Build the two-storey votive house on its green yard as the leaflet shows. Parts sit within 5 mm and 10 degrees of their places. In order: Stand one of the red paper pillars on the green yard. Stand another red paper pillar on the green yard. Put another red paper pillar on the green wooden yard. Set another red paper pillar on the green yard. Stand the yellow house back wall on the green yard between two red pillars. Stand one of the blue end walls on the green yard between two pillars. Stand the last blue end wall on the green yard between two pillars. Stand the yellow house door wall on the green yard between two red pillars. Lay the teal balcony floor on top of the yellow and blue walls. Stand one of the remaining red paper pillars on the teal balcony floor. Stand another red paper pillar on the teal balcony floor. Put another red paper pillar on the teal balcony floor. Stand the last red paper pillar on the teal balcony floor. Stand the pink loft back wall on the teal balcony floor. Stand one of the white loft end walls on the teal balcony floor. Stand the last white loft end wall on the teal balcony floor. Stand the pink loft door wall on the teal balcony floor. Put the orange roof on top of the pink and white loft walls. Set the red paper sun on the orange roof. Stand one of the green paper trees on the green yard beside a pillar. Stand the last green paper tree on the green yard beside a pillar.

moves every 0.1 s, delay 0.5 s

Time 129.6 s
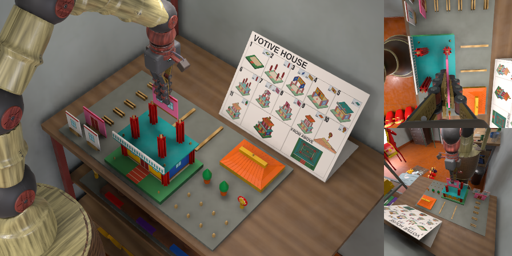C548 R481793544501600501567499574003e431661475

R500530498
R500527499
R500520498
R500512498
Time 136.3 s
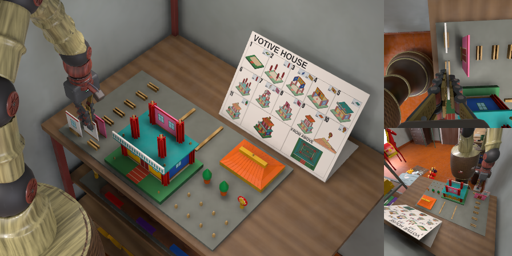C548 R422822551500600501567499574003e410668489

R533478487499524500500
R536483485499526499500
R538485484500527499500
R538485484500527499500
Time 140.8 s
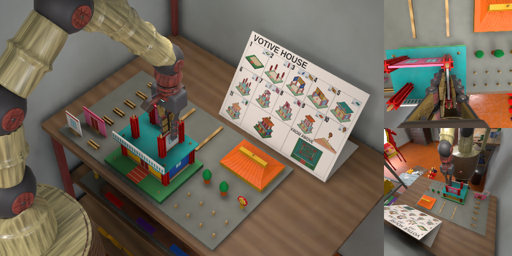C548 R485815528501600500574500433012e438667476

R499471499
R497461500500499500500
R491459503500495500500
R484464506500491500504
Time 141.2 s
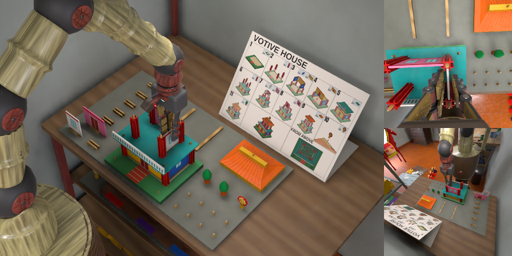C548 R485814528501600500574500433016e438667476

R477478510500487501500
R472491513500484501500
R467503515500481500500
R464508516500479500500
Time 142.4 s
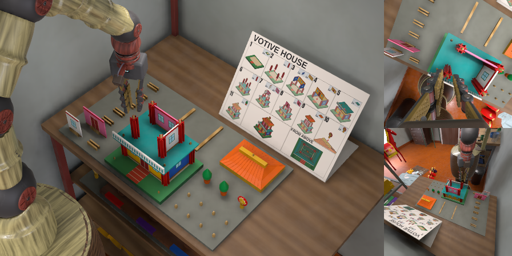C548 R454800543501600500599499488020e420659474

R458512518501476501500
R459512518501476501500
R461512518501477501500
R464514516501478501500
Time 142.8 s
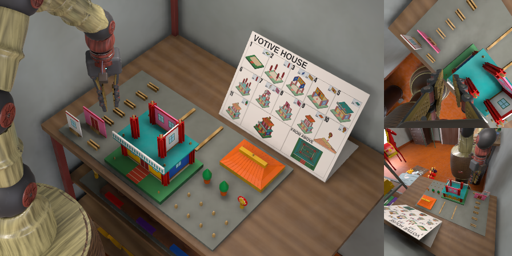C548 R436806551501600500597499524020e414662481

R469520514501481501500
R475528511501485501500
R484532507501491501500
R492531503501495500500
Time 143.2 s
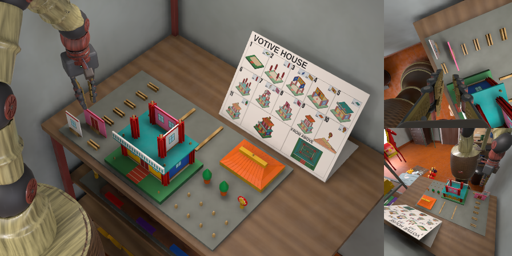C548 R420811559501600500585499552020e409665487

R497522500
R499512498
R501505498
R501501498
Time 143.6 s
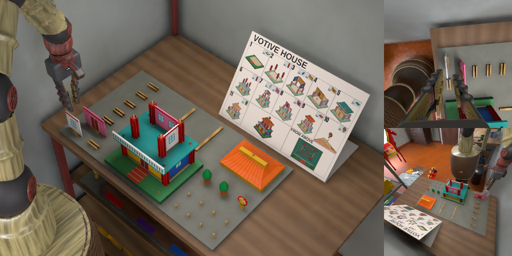C548 R407821565500600500569499573020e404671496

hold
hold
hold
R500503498
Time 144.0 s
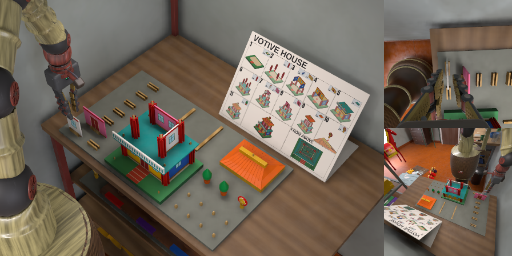C548 R406830566501600501567499574020e403677502

R500508498
R499514499
R499516500500500500500
R500514498
R501508498500500500480
R500504498
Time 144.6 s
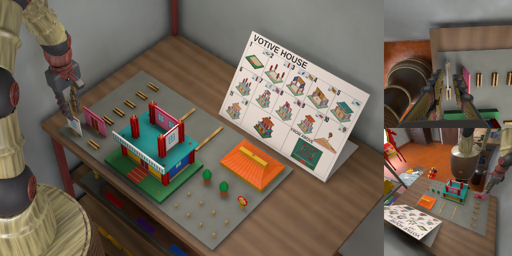C548 R406831566500600501567499574020e403678503

R500502498
hold
hold
hold
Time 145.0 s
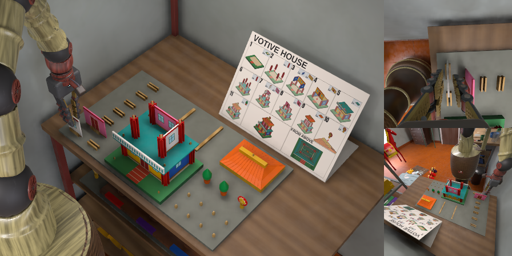C548 R406838566500600500567499574020e403682507

hold
hold
hold
R500491499
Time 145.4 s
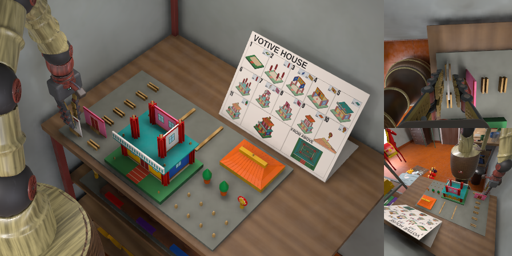C548 R406840566500600500567499574017e403683507

R500482499
R502466498500502500500
R506455497500505500500
R514449495500510500500
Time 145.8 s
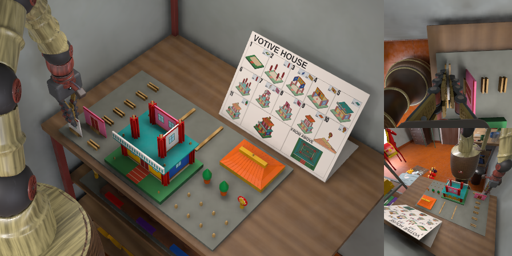C548 R406840566500600500567499574003e403683507

R522453491500516501500
R529461490500522501500
R534470489499526500500
R536475488499528499500
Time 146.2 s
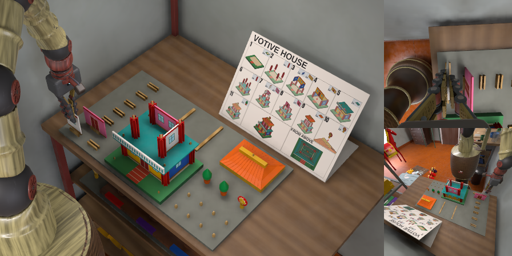C548 R406833565500600501568499574003e403679503

R537476487499529499500
R537476486500529500500
R537476487500528500500
R536475487499528500500
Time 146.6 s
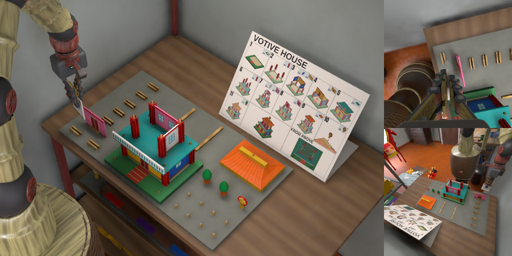C548 R414814562499600502582500557003e407667491

R536475487499528499500
R537476487500528499500
R536477487500528499500
R534478488500526500500
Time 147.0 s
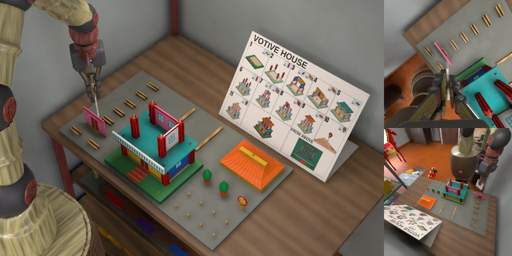C548 R432803557499600502599500513003e413661481

R530480489499523500500
R525485491499520499500
R521491493500516499500
R516504494500512499500
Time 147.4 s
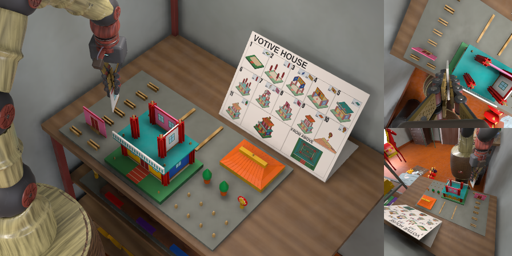C548 R448793552500600501596501472003e417658474

R511515494500509500500
R506517496500505500500
R503512498
R500505498
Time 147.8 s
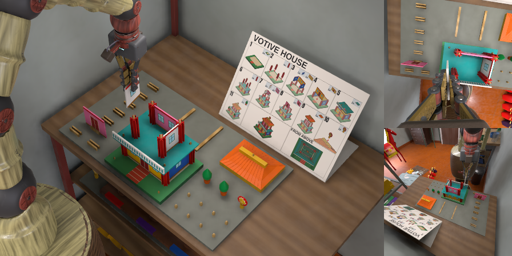C548 R459786548500600501583501444003e419656471

hold
hold
hold
R501503499
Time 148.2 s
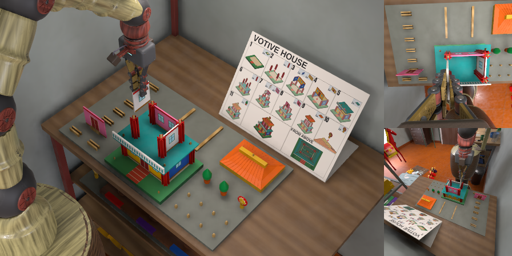C548 R464792546500600501574500433003e423659474

R501508499500501500500
R500512499
R500515499
R500522499
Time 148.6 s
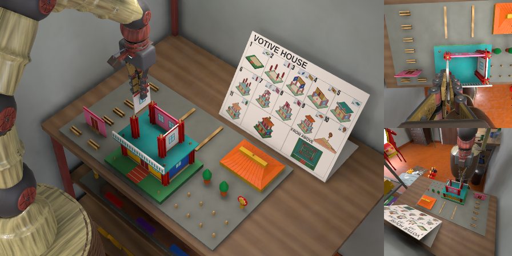C548 R464793546500600501575500433003e423659474

R500528498
R500531498
R500529498
R500521499
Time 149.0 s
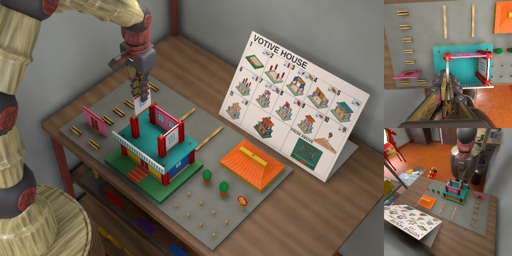C548 R464796546500600501574500433003e424660476

R500513498
R500504499
hold
hold
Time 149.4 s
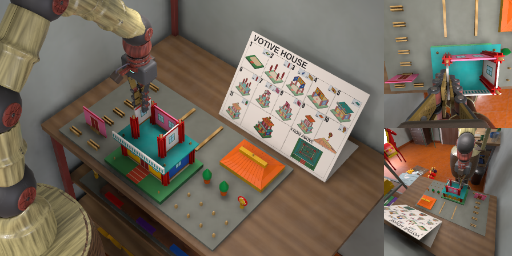C548 R464808546500600500574500433003e427665481

R500499498500500500510
hold
hold
hold
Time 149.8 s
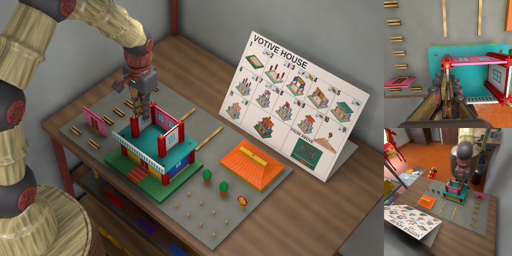C548 R464815547500600501574500433003e429668485

hold
hold
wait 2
R500495499
R500488499
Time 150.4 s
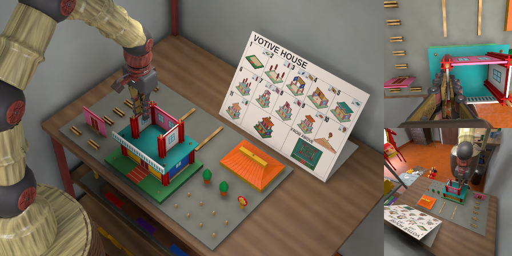C548 R464815546500600501574500433009e429668485

R500479499
R500472499500499500500
R497472500500496500504
R492479502500492500500
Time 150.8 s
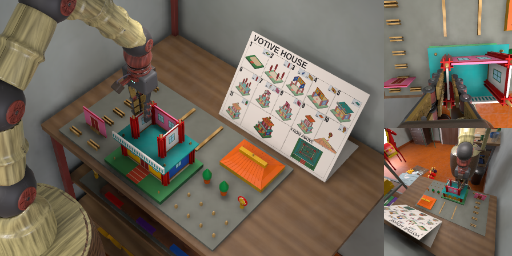C548 R464815546501600501574500433016e429668484

R488490505500487500500
R485500507499483500500
R481507509499479501500
R476511511500474501500
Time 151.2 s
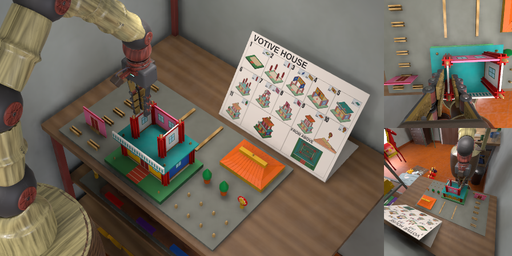C548 R464808547501600501574500433016e427665481

R473512512501471500500
R472511512501470500500
R471511512500469500500
R472512512500469501500
